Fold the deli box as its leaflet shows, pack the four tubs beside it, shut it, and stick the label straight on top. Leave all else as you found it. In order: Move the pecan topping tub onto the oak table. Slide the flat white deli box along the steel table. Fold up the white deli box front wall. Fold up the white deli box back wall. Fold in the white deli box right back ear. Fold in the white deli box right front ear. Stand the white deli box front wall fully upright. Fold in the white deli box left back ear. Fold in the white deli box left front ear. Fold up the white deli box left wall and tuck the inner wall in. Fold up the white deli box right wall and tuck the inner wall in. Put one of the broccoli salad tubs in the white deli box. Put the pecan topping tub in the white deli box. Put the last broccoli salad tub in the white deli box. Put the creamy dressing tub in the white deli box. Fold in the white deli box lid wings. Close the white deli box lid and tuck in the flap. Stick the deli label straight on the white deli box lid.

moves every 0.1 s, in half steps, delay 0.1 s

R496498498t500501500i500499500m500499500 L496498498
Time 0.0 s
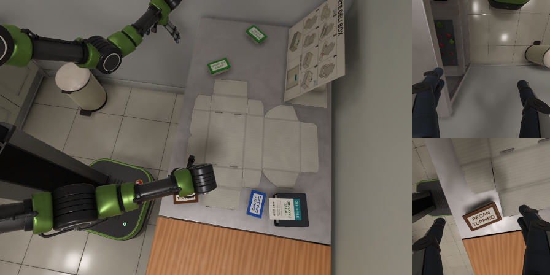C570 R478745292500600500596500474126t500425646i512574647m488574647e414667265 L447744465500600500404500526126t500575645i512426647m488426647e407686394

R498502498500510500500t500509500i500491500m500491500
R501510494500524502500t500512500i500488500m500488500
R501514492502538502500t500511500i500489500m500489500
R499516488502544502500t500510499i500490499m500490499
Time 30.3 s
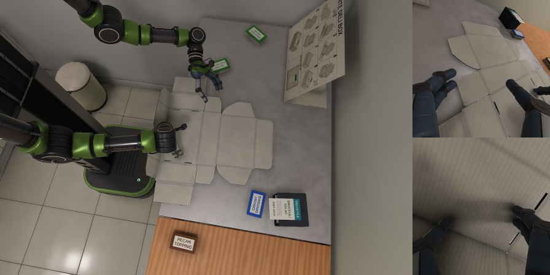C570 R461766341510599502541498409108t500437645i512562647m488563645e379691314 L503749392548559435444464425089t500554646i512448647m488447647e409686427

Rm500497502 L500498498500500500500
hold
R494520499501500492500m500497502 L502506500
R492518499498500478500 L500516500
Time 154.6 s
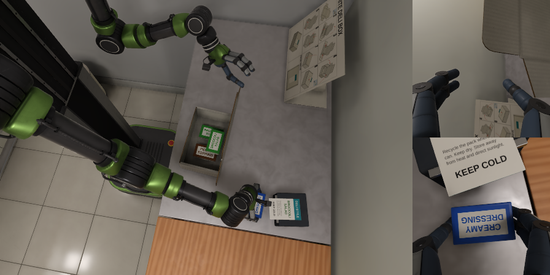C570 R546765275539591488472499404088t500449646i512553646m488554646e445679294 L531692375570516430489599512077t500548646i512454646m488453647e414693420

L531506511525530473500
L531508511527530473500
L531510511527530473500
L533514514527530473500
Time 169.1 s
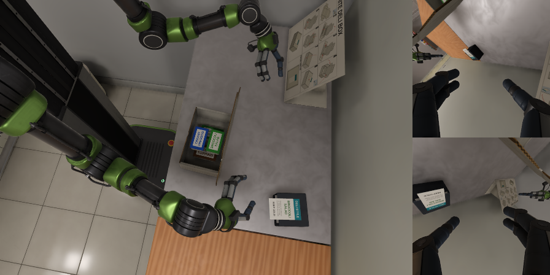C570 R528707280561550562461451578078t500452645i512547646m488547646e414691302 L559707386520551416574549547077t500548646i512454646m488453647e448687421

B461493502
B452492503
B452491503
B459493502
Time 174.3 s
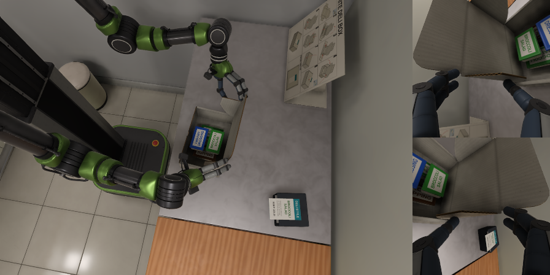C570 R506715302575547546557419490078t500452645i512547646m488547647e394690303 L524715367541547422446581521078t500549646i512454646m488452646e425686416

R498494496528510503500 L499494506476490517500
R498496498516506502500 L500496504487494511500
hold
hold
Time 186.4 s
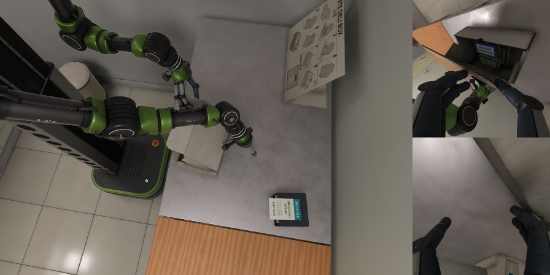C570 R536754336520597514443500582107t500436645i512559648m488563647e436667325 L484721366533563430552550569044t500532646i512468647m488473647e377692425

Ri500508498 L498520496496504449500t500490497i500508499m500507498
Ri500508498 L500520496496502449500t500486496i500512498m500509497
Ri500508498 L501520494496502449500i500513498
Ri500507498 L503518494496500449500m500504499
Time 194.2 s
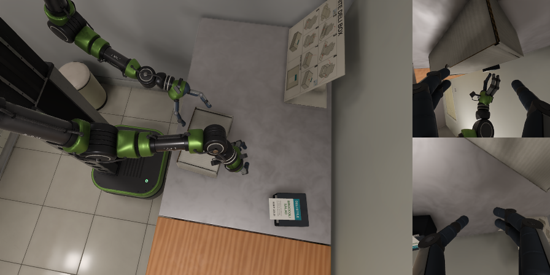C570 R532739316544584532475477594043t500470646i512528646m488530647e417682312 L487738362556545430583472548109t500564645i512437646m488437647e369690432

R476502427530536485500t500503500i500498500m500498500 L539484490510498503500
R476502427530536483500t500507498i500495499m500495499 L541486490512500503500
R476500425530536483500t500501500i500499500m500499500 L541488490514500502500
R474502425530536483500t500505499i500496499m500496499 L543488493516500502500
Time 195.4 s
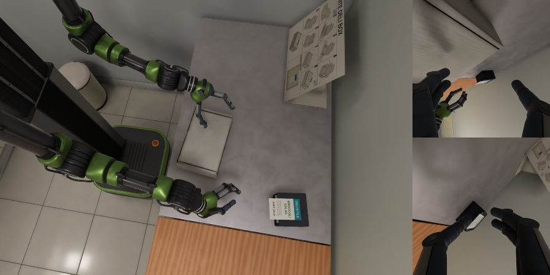C570 R521740278583549527517432571033t500474646i512525647m488525647e396689303 L509732357552565445585466540109t500564645i512437646m488437647e389693421

R466506424528536485500 L551486494527508513500
R464506424528538485500 L553486494529512513500
R464506424530538485500 L555484494530514515500
R462508423530538485500 L555484496530516517500
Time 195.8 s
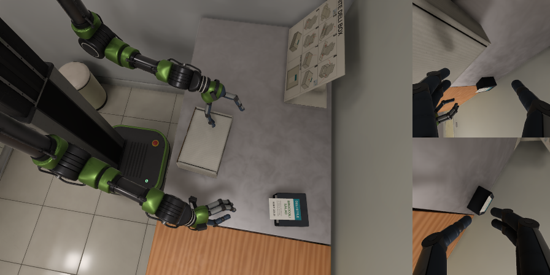C570 R516741265591538516524419554034t500474645i512525647m488525647e392690302 L518730356545576453589467531109t500564645i512437646m488437647e400692415

R462508423530538485500 L555482496530518517500
R462508423528538485500 L553482496528520519500
R460510423528538485500 L553482496528522519500
R460510425528538485500 L551480496528522519500
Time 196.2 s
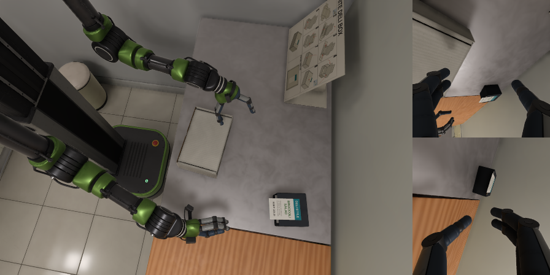C570 R509742250596527499526409531034t500474645i512525647m488525647e388691301 L528728355531588465595473515109t500564645i512437646m488437647e417688407

R458512427528538485500 L551480498526522519500
R458512427528538485500 L551480498526524519500
R458512427530538485500 L551480498524524519500
R458512427530538485500 L551480498524526519500
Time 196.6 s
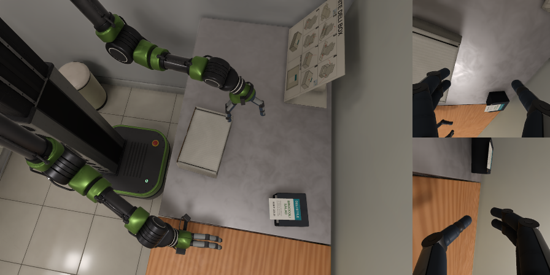C570 R503744236596520481523403510034t500474645i512525647m488525647e387691299 L537726355516596476598483498109t500564645i512437646m488437647e433681402

R464510440523532489500 L540482498519522514500
R476506463515520492500 L524486499
hold
L500496502502502500500
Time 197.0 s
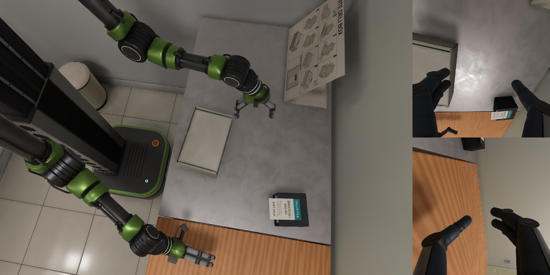C570 R498746227593518468517402494034t500474645i512525647m488525647e387691298 L543723354506599484599491486109t500564645i512437646m488437647e442674398

L498498504
hold
hold
hold
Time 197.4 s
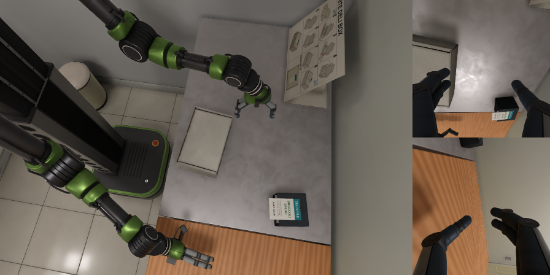C570 R497746227593517468516401494034t500474645i512525647m488525647e387691298 L543723354506599485599491485109t500564645i512437646m488437647e442674398

R500498504 L500498502
R502498504 L500498504
hold
hold
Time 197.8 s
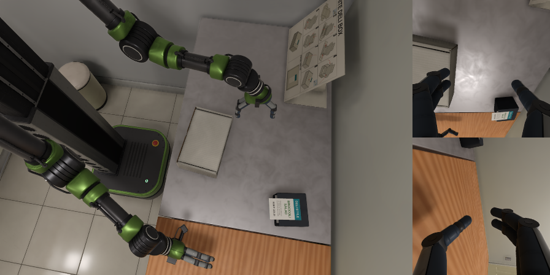C570 R498746227593517468516401494034t500474645i512525647m488525647e387691298 L543723354506599485599491485109t500564645i512437646m488437647e442674398

hold
B500500501
B501500510
B502499526
B504498543
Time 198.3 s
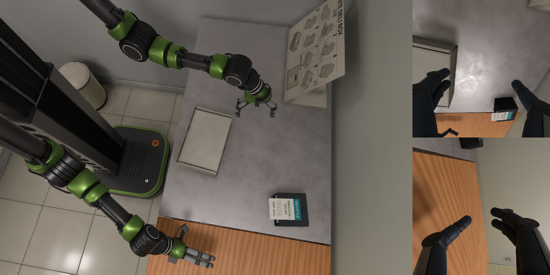C570 R499746228593517469516401494034t500474645i512525647m488525647e388691298 L544723356507599485599491486109t500564645i512437646m488437647e442674399

B505497555
B506497562
B506498562
B506498556
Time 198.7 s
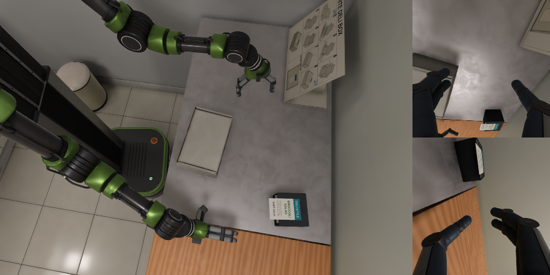C570 R525746254598517486517401497034t500474645i512525647m488525647e404691304 L545723388509599487600491505109t500564645i512437646m488437647e437674413

B504498545
B502499529
B501500512
hold
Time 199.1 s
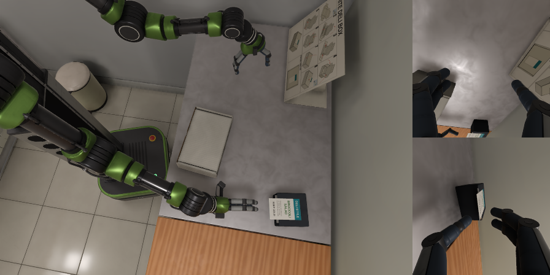C570 R539746273598517498517402499034t500474645i512525647m488525647e411691307 L543723409511599487598491516109t500564645i512437646m488437647e433674420

hold
hold
hold
hold
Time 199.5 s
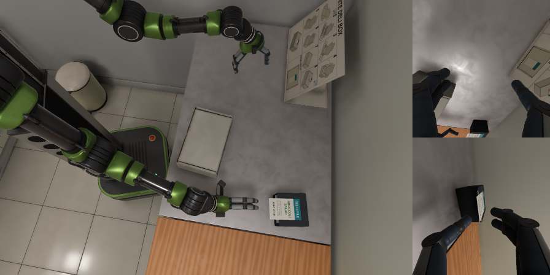C570 R538746273598517498517401499034t500474645i512525647m488525647e411691307 L543723408511599488598491516109t500564645i512437646m488437647e433674420

hold
hold
hold
R515508492
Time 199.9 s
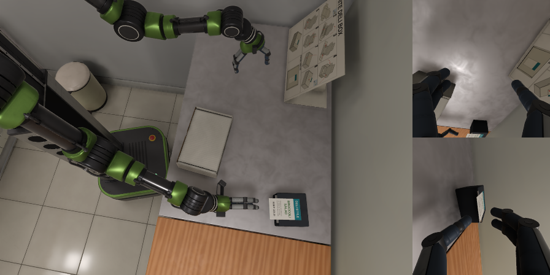C570 R539746273598517498517401499034t500474645i512525647m488525647e411691307 L543723409511599488598491516109t500564645i512437646m488437647e433674420

R534516486500502500500
R548518483
R549516489
R549512493
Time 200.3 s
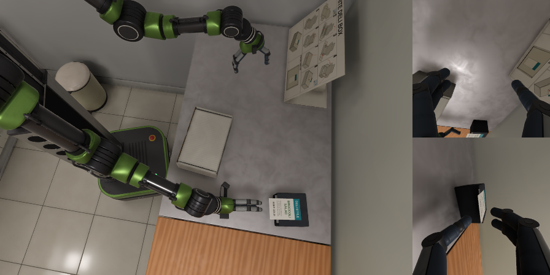C570 R543748271599517497517401499034t500474645i512525647m488525647e417689305 L543723408511599488598491516109t500564645i512437646m488437647e433674420

R547508497
R546506499
R542506501
R530502501
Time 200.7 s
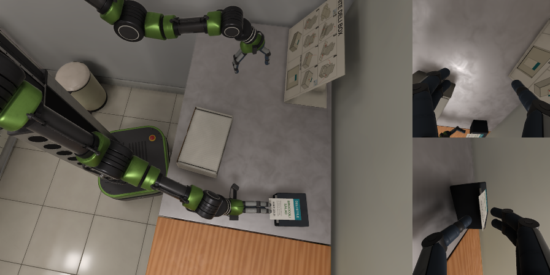C570 R552751270598517497517401499034t500474645i512525647m488525647e427686301 L543723408511599488598491516109t500564645i512437646m488437647e433674420

hold
R504498500
Rt500504500i500495500m500495500
Rt500505500i500494500
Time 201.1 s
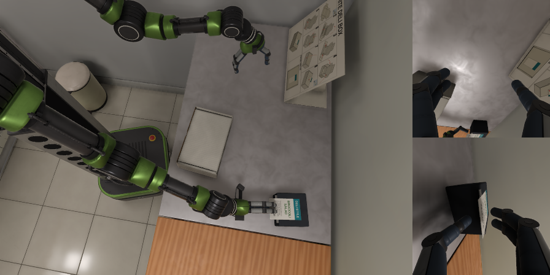C570 R556751270598517497517401499034t500474645i512525647m488525647e432683300 L543723408511599488598491516109t500564645i512437646m488437647e433674420

Rm500494500
Rt500501500i500499500m500499500
Rt500504499i500496499m500496499
Rt500502500i500498500m500498500
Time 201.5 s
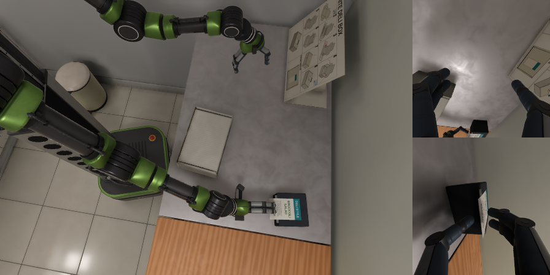C570 R556751270598517497517402499024t500479645i512520647m488520647e433683300 L543723408511599488598491516109t500564645i512437646m488437647e433674420

Rt500503499i500497499m500497499
Rt500502500i500497500m500497500
Rt500504500i500495500m500495500
hold
Rt500504500i500496500m500496500
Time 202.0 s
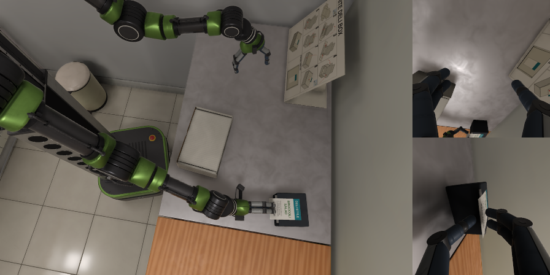C570 R556751270598517497517402499014t500484645i512514647m488515646e433683300 L543723408511599488598491516109t500564645i512437646m488437647e433674420

Rt500499500i500499500m500499500
Rt500503499i500497499m500497499
Rt500502500i500499500m500499500
Rt500502500i500498500m500498500
Rt500504499i500497499m500497499
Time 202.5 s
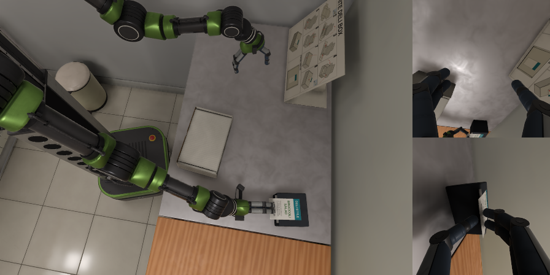C570 R556751270598517497517402499008t500487645i512511646m488512646e433683300 L543723408511599488598491516109t500564645i512437646m488437647e433674420

Rt500501501i500498501m500498501
Rt500503501i500496501m500496501
Rt500502501m500497501
Rt500504500i500494500m500495500
Rt500505500i500498499m500495499
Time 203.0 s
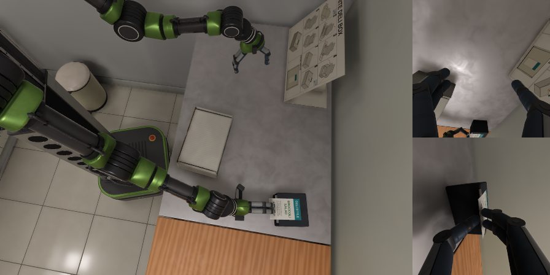C570 R556751270598517497517401499002t500490645i512508647m488509647e433683300 L543723408511599488598491516109t500564645i512437646m488437647e433674420

Rt500505500i500499499m500499499
Rt500502499i500496498m500497498
Rt500505497i500493497m500494497
Rt500506495i500490496m500491496
Rt500507496i500492497m500492497
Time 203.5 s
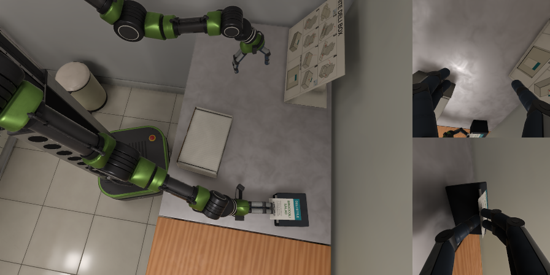C570 R556751270598517497517401499000t500492645i512507647m488507647e433683300 L543723408511599488598491516109t500564645i512437646m488437647e433674420

Ri500492497
R494488503 L495498487500502500500
R488468503 L492500463500504500500
R475444503 L490502441500506500500
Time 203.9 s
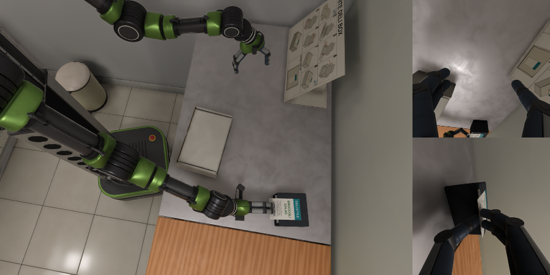C570 R556750270598517497517401499000t500492645i512506647m488506646e432683300 L543723407511599488598491516109t500564645i512437646m488437647e433674419

R459426504m500495498 L488504426500508500500
R447412504498500500500 L486502424500508500500
R441406506 L486502422500510500500
R436416519498502500500 L486504422500510502500
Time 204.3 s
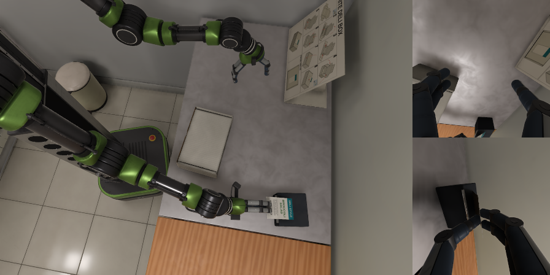C570 R550739270598518497518402499000t500492644i512505646m488505646e422688303 L542724395510599488599492511109t500564645i512437646m488437647e433674415

R429436540500508498500 L488504422500510502500
R422458568500512498500 L490504422500508502500
R415476591500516498500 L488504422500508500500
R412488605500516498500 L486504424500508500500
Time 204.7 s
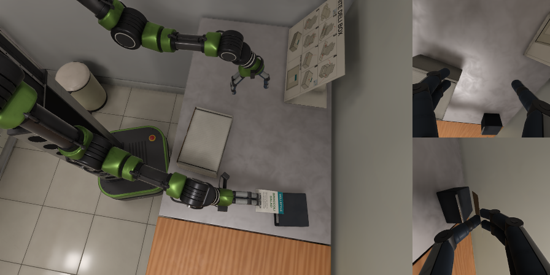C570 R536729279598518491518402498000t500492644i512505646m488505646e403692312 L540725380508599487600493505109t500564645i512437646m488437647e434672409

R409494611500516498500 L486502422498508500500
R409496611500516498500 L486502422498508500500
R409496611500514500500 L488502422500508500500
R411496611500512500500 L488504422500510500500
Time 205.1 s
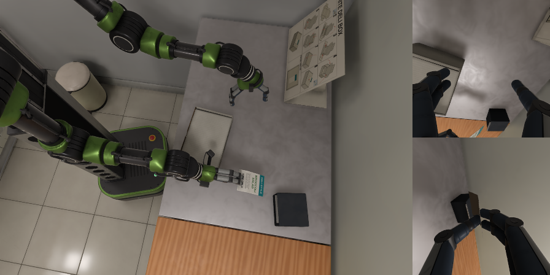C570 R522728297597518482518402497000t500492644i512505646m488505646e385692316 L538726367507599487600493501109t500564645i512437646m488437647e435670404

R413498611500510500500 L488504422500510498500
R413498611500510500500 L488502422498510498500
R413498611500508498500 L489502420498508498500
R411496611500506498500 L486502422498508500500
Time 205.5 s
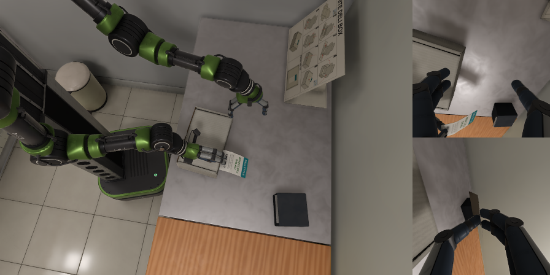C570 R509728314595519477518402496000t500492644i512505646m488505646e375691313 L537727356507599486600492496109t500564645i512437646m488437647e436668399

R411498611500506498500 L486502422498508500500
R411498611500506498500 L486504422500508498500
R413498611500506498500 L488502422500508498500
R428498591500506498500 L489502436498508498500
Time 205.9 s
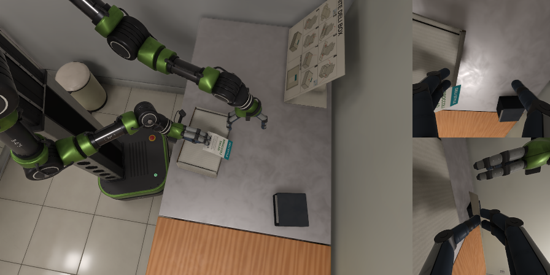C570 R495728332595518473517402495000t500492644i512505646m488505646e372689303 L535728342507599486599492491109t500564645i512437646m488437647e437664393

R453498557 L492500461
hold
hold
hold
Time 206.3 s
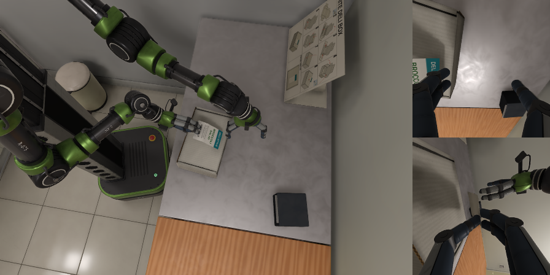C570 R488728341594517471516401495000t500492644i512505646m488505646e376689298 L534728335507599485599491489109t500564645i512437646m488437647e438661389

hold
hold
hold
R498522502
R498544502500498500500
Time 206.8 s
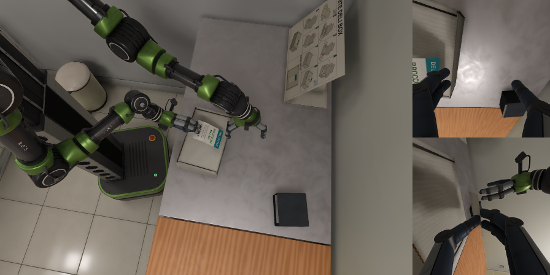C570 R488728341594517471517402495000t500492644i512505646m488505646e376689298 L534728335507599485599491489109t500564645i512437646m488437647e438661389

R498556504502498504500
R496552504503498510500
R492542503506500523500
R488534503508500533500
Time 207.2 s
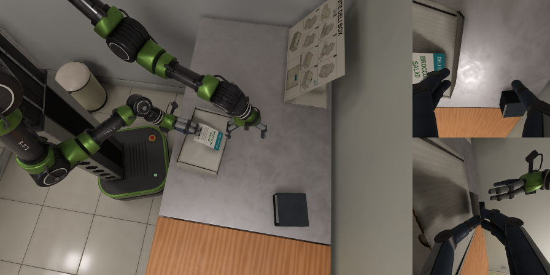C570 R487737341594521472520402494000t500492644i512505646m488505646e377690299 L534728335507599485599491489109t500564645i512437646m488437647e438661389

R485526506512500542500
R485522506513500542500
R489514507511500531500
hold
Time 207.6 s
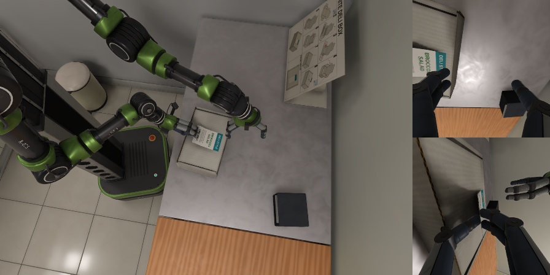C570 R485742342587542474541409488000t500492644i512505646m488505646e377690302 L534728335507599485599491489109t500564645i512437646m488437647e438661389

hold
hold
hold
hold
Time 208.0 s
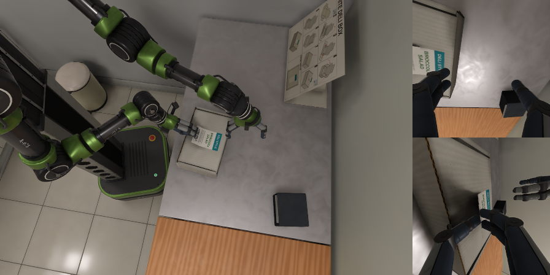C570 R485743342584547474545412486000t500492644i512505646m488505646e377690302 L534728335507599485599491489109t500564645i512437646m488437647e438661389

hold
hold
R496500502
hold
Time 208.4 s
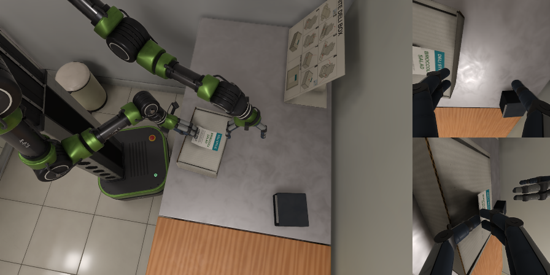C570 R485743342584547474545412486000t500492644i512505646m488505646e377690302 L534728335507599485599491489109t500564645i512437646m488437647e438661389

hold
L472516499
L446534498
L428550496
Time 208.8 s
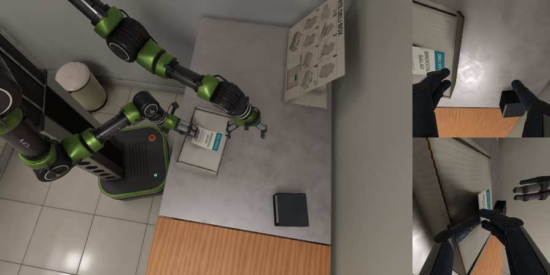C570 R485743342584547474545412486000t500492644i512505646m488505646e377690302 L533729335507599485599491489109t500564645i512437646m488437647e438662389

L430554496500498500500
L450558498
L470560499
L486554500
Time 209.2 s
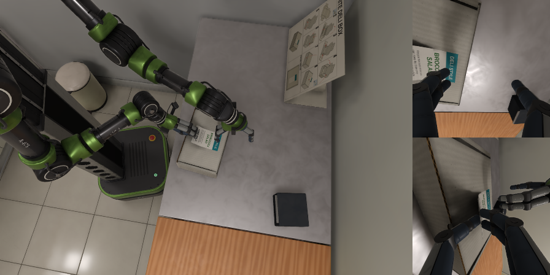C570 R485743342585547474545412486000t500492644i512505646m488506646e377690302 L522739335507599485599491489109t500564645i512437646m488437647e429670391

L494542501
L498532502
L494534503
L492532503
